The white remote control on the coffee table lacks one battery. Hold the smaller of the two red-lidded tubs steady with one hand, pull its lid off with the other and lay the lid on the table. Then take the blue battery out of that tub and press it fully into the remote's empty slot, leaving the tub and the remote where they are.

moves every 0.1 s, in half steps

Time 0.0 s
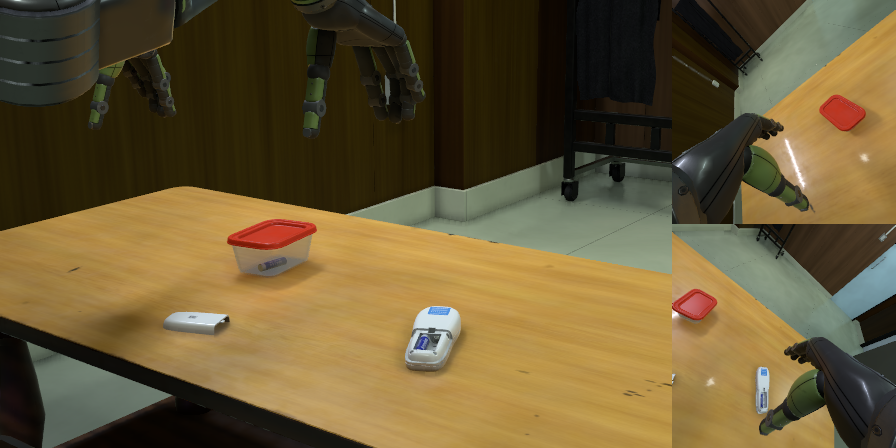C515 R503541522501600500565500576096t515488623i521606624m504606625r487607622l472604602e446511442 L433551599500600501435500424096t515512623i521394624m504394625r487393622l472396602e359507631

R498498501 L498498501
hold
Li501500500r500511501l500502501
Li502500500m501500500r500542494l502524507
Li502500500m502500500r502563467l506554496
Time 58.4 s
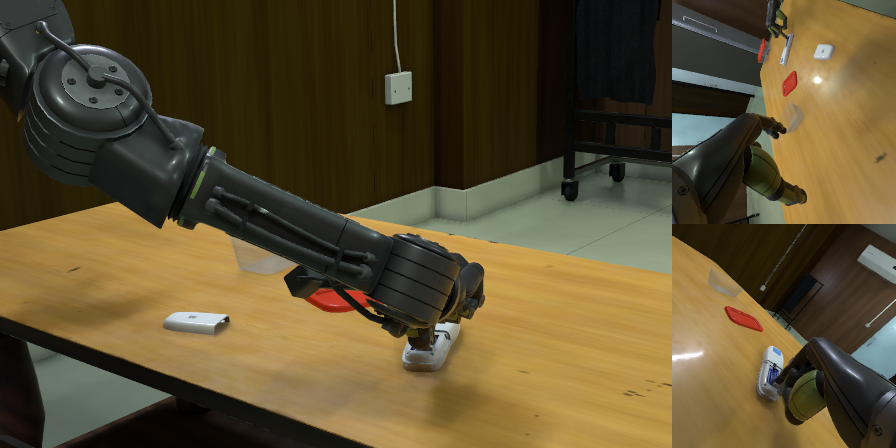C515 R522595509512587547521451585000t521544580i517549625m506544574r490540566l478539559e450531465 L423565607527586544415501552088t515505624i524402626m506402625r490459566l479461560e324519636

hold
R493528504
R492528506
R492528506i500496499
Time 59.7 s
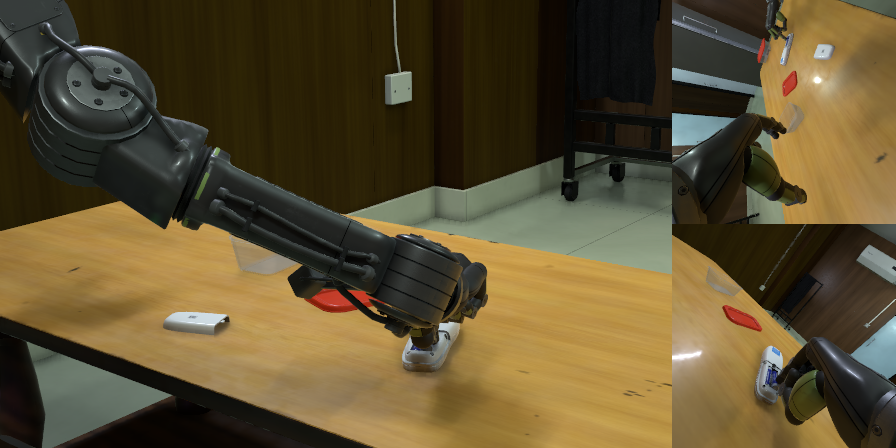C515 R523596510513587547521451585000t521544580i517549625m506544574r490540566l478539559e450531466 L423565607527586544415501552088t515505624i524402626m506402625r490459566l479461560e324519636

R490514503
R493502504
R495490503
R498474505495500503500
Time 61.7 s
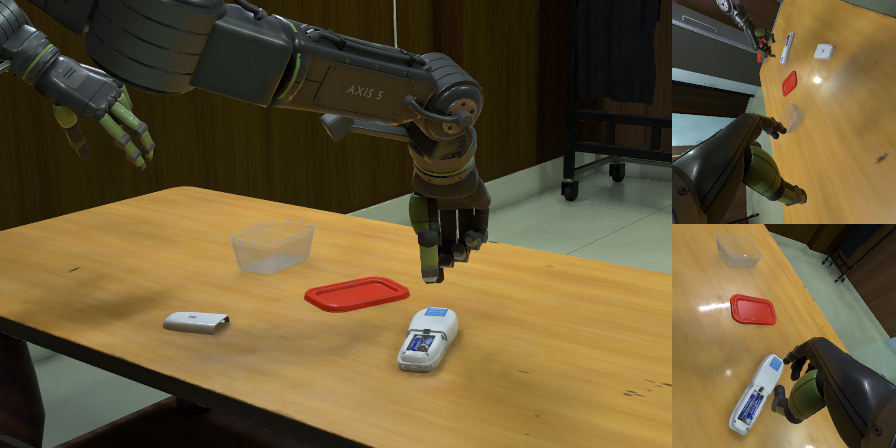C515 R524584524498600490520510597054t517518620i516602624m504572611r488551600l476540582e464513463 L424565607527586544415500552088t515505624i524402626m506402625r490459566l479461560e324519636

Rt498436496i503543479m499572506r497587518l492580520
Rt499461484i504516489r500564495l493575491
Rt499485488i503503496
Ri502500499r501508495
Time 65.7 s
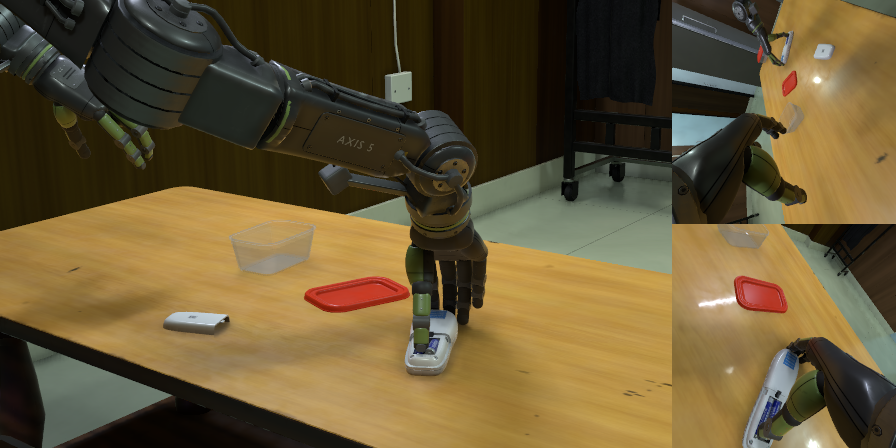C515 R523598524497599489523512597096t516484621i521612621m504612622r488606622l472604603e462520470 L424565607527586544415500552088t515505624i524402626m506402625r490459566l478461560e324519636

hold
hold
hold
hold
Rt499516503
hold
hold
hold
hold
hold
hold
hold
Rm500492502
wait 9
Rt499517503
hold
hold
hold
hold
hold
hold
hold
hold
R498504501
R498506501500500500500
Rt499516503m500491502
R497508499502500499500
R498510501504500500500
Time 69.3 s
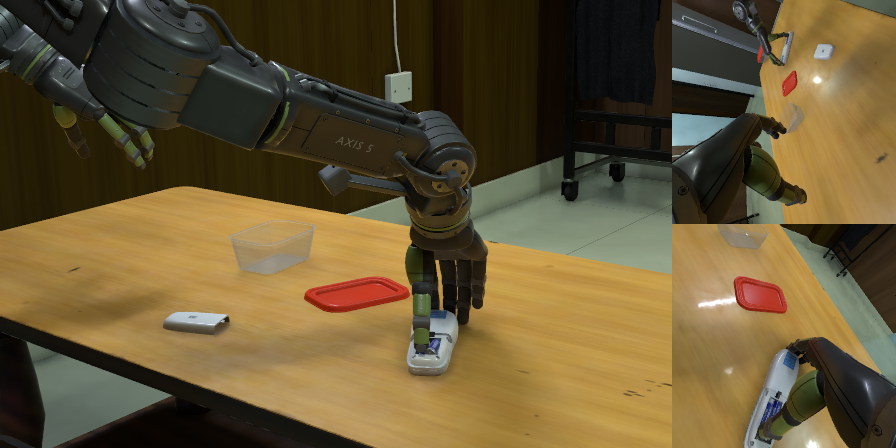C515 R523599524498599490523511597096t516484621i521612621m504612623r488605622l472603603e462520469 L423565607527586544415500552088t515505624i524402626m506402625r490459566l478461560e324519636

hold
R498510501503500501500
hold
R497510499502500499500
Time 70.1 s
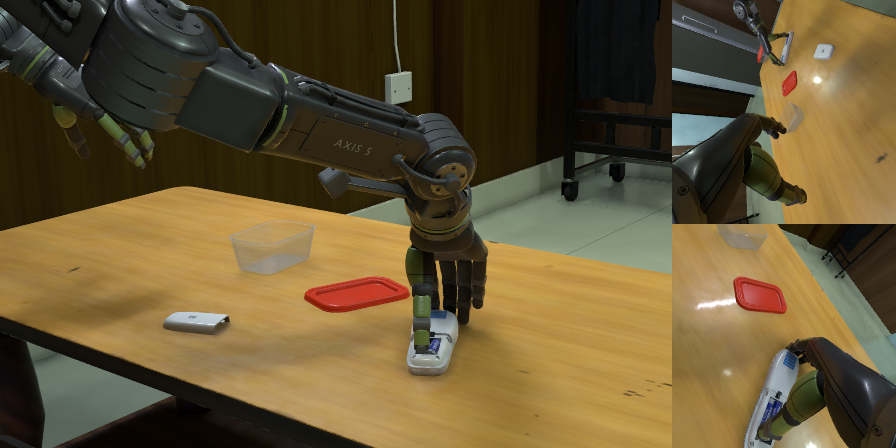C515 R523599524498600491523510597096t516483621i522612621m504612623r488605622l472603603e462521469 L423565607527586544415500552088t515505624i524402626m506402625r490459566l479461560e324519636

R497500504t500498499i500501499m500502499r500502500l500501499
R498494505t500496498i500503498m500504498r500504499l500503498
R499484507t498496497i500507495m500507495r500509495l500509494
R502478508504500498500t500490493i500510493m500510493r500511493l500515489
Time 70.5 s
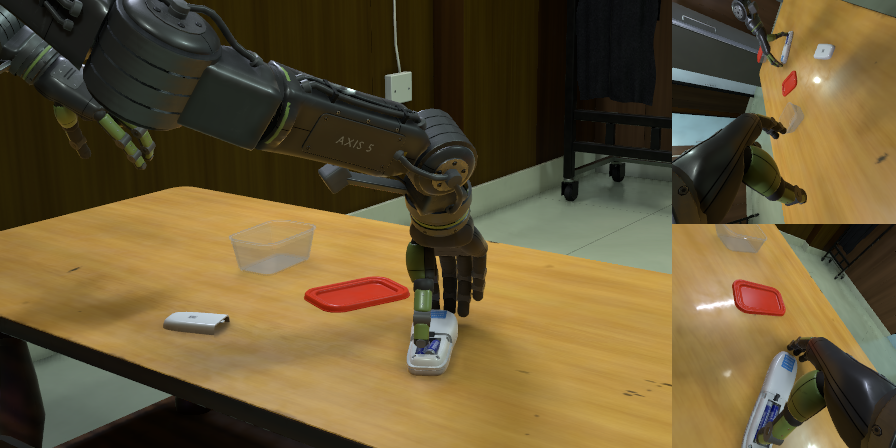C515 R523597525498600491523509597096t515478618i522617618m504617619r488612619l472610599e462520469 L424565607527586544415500552088t515505624i524402626m506402625r490459566l479461560e324519636

R503484505504496500500t500492494m500507494r500509494
R504494503506494499500t499496497i500503498r500509494
R504498503506494499500t499500500l499503497
R504500500506494499500
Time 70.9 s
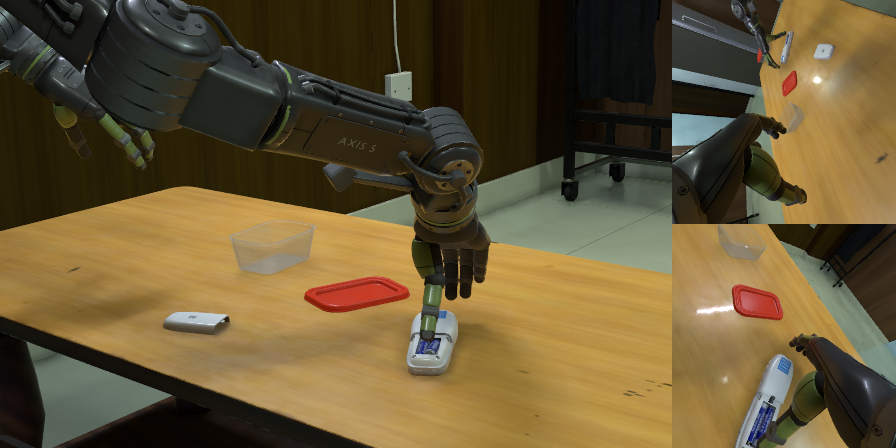C515 R525596525499600496519504598096t515472614i522622614m504623615r488622612l472617592e462521470 L424565607527586544415500552088t515505624i524402626m506402625r490459566l479461560e324519636

R504500500504494498500
R501500502502496499500
hold
Rl500502498
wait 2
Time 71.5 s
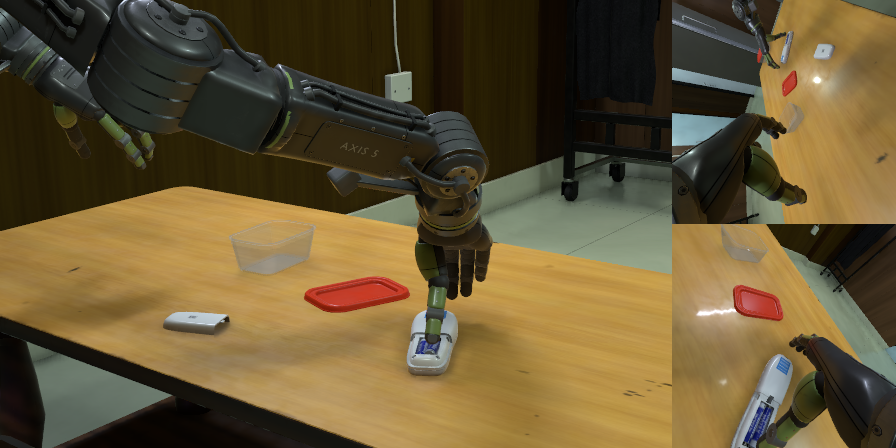C515 R525596526499600497516503599096t515472614i522622614m504623615r488623611l472618592e462521471 L424565607527586544415500552088t515505624i524402626m506402625r490459566l479461560e324519636

R498498501502502499500
R497498504508502498500
R497500504508502498500
R498504501506500499500
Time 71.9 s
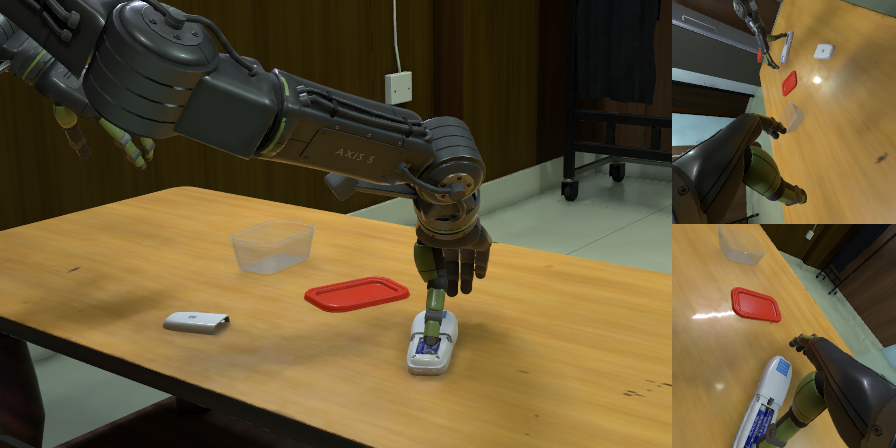C515 R525597526500600501517499598096t515472614i522622614m504623615r488623611l472618591e461522470 L424565607527586544415500552088t515505624i524402626m506402625r490459566l479461560e324519636

R498506501504500500500
R499508503504500498500
R496512502
R496514500503500501500t500501500
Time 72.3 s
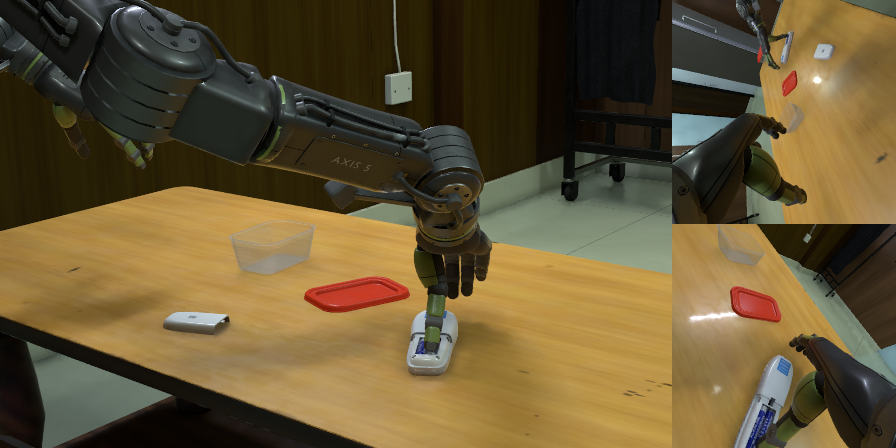C515 R525598527501600503517497598096t515471613i522622614m504623615r488623611l472618591e461523471 L423565607527586544415500552088t515505624i524402626m506402625r490459566l479461560e324519636

R496516502504500500500t500501500
R496520502
R496520500504500500500
R494520501
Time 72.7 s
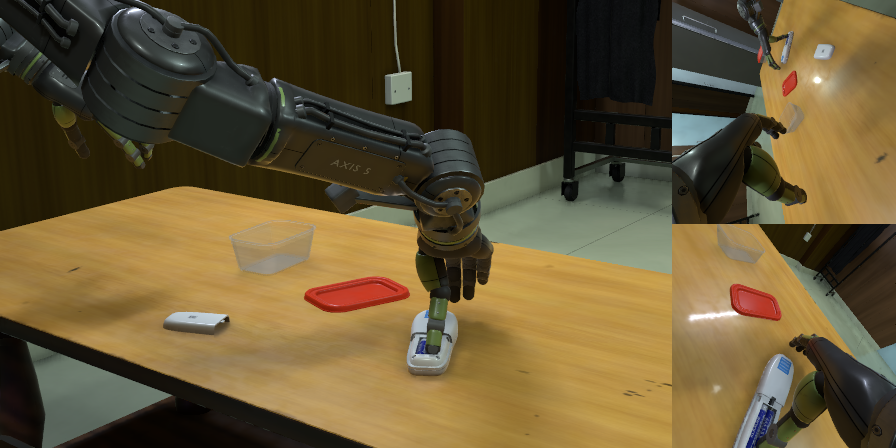C515 R526599526501600503518497598096t515470613i522622614m504623615r488623611l472618591e461524473 L423565607527586544415501552088t515505624i524402626m506402625r490459566l479461560e324519636

R494520501t500502501
hold
Rt500503501
R492518502509498500500
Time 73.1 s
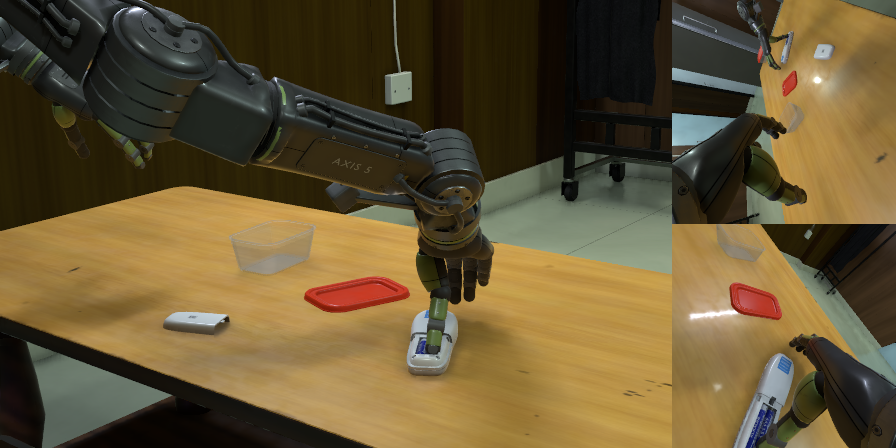C515 R526599526501600502518498598096t515470613i522622614m504623615r488623611l472618591e461524473 L423565607527586544415501552088t515505624i524402626m506402625r490459566l479461560e324519636

hold
R494518501
R494514501t501503501
R494508501
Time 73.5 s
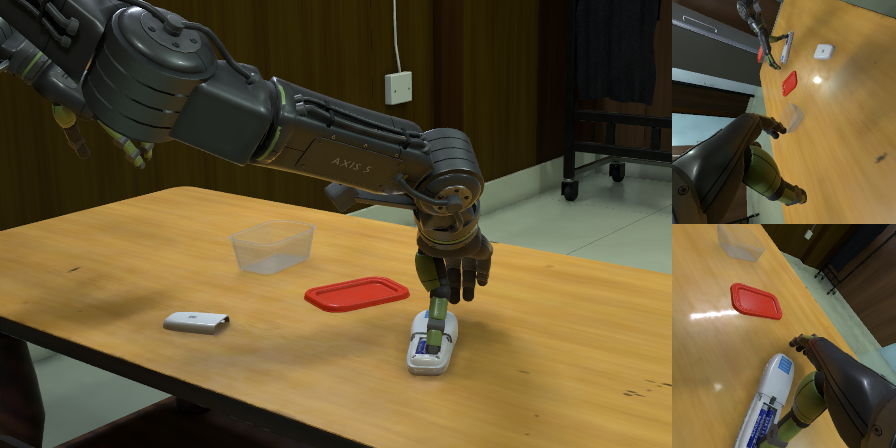C515 R525599526501600502518498598096t514472613i522622614m504623615r488623611l472618591e461524473 L423565607527586544415501552088t515505624i524402626m506402625r490459566l479461560e324519636

R494498501507498501500
R495486503
R496472502
R496458500504500500500t503499500
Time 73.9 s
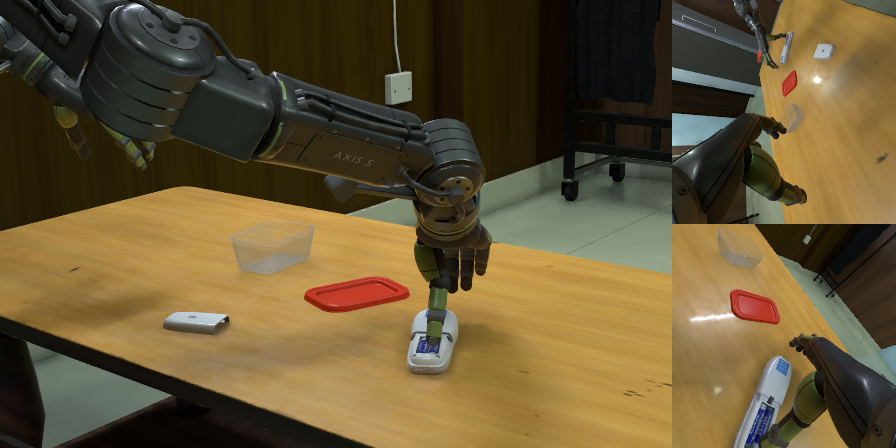C515 R525595527500600504517496598096t513474614i522622614m504623615r488623611l472618591e461522470 L424565607527586544415500552088t515505624i524402626m506402625r490459566l479461560e324519636

R493448499500500500500t502498499e504468464
R487442497
R477436494t500499499
R463428490
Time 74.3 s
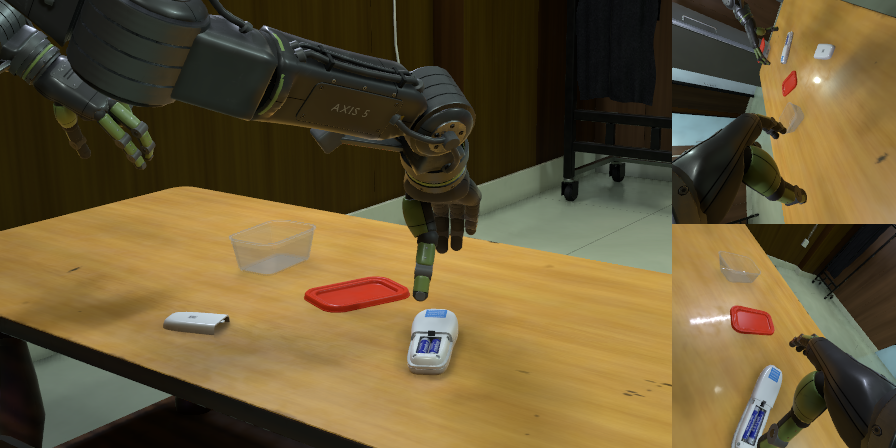C515 R521582525501600503517496598096t514473614i522622614m504623615r488623611l472618591e461514460 L424565607527586544415500552088t515505624i524402626m506402625r490459566l479461560e324519636

R458430488
R461442491
R473462496
R488484499
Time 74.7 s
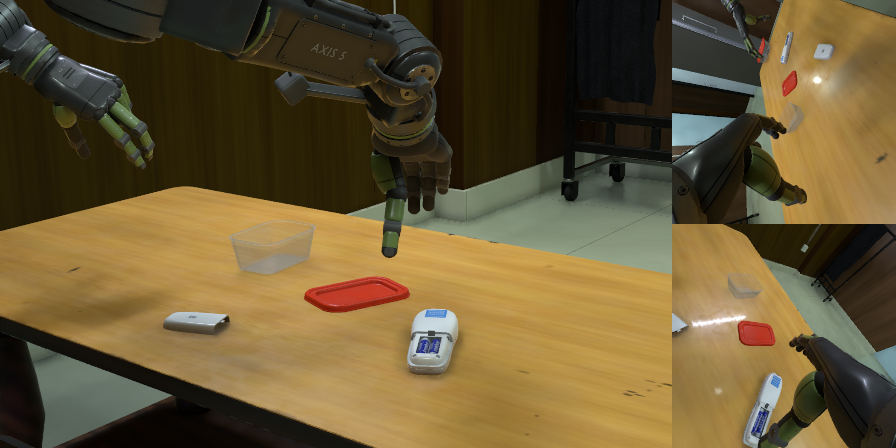C515 R514571524501600503517496599096t513472614i522622614m504623615r488623611l472618591e460502450 L423565607527586544415500552088t515505624i524402626m506402625r490459566l479461560e324519636

hold
hold
R498498501
hold
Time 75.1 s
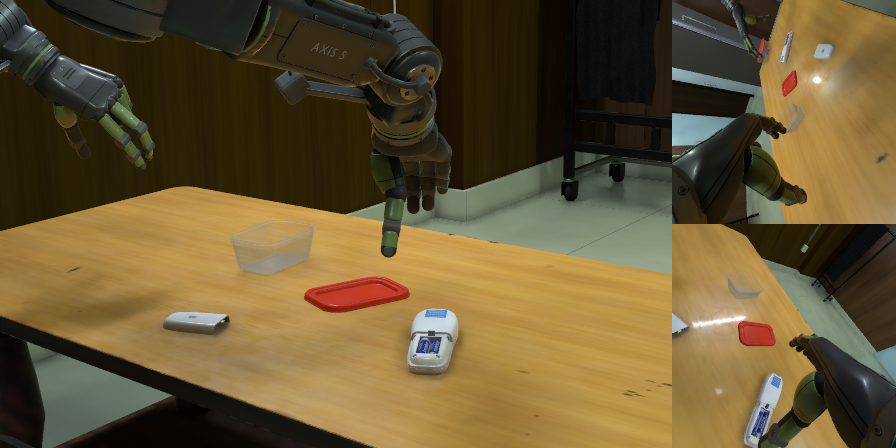C515 R514572524500600504517496599096t513473614i522622614m504623615r488623611l472618591e460501449 L424565607527586544415500552088t515505624i524402626m506402625r490459566l479461560e324519636

hold
hold
hold
hold
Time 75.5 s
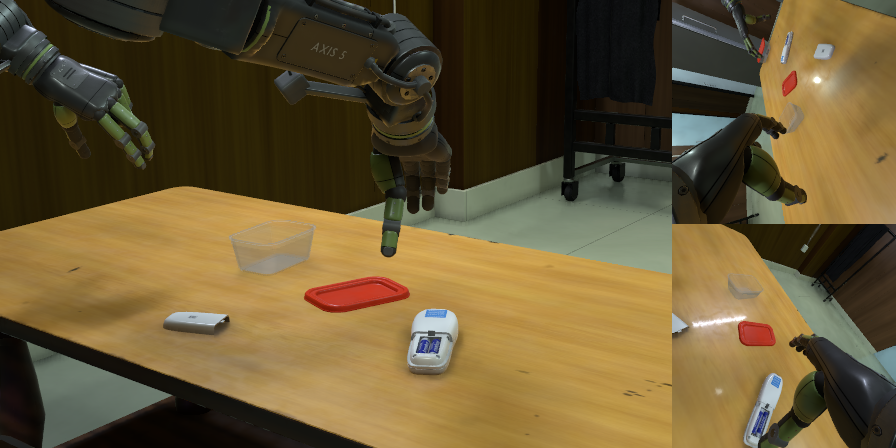C515 R514572524500600504517496599096t513473614i522622614m504623615r488623611l472618591e460501449 L424565607527586544415500552088t515505624i524402626m506402625r490459566l479461560e324519636

done
